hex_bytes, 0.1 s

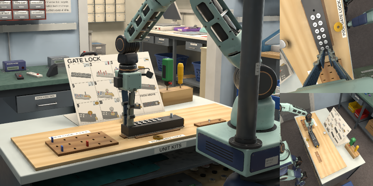R -43 439 1431, 0 100 -1, 51 -1 -86, 15. Base. Camera 1395, 0 23 97, 100 0 0

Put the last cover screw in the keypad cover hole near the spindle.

8107F779A800800800E45800800800
